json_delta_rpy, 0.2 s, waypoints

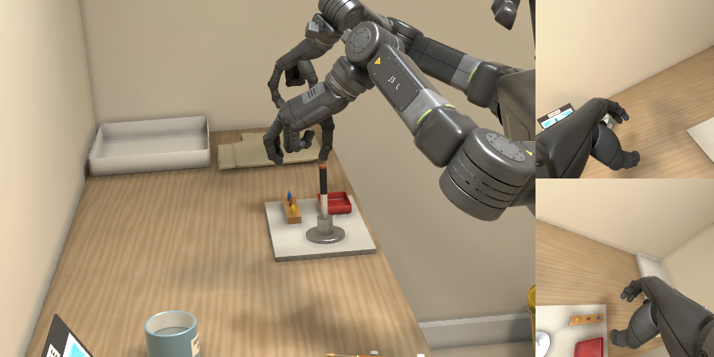R 514 -258 260, 0 0 -100, 89 -47 -1, 58, tips 15 9 124, 24 81 126, 6 84 125, -10 40 66, -21 39 59. L 520 141 277, 8 -24 -97, -99 -9 -6, 58, tips 15 -9 124, 24 -81 126, 6 -84 125, -10 -40 66, -21 -39 59. Base. Camera 558 1551 741, 1 -94 -34, -100 1 -6

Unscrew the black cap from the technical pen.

{"right": {"position": {"x": -6.1, "y": 20.0, "z": -9.1}, "rotation": {"roll": 0.0, "pitch": 0.0, "yaw": -19.5}, "grip": 0.40, "thumb": {"thumb_x": 0.0, "thumb_y": 11.0, "thumb_z": 0.0}, "index": {"index_x": 0.0, "index_y": -12.0, "index_z": 0.0}, "middle": {"middle_x": 0.0, "middle_y": -12.0, "middle_z": 0.0}, "ring": {"ring_x": 0.0, "ring_y": 0.1, "ring_z": -0.1}, "little": {"little_x": 0.4, "little_y": 0.1, "little_z": 0.3}}, "left": {"position": {"x": -8.5, "y": -34.2, "z": -26.1}, "rotation": {"roll": -10.0, "pitch": -2.5, "yaw": 3.2}, "grip": 0.40, "thumb": {"thumb_x": 0.0, "thumb_y": -11.0, "thumb_z": 0.0}, "index": {"index_x": 0.0, "index_y": 12.0, "index_z": 0.0}, "middle": {"middle_x": 0.0, "middle_y": 12.0, "middle_z": 0.0}, "ring": {"ring_x": 0.0, "ring_y": -0.1, "ring_z": -0.3}, "little": {"little_x": -0.4, "little_y": -0.2, "little_z": 0.2}}}
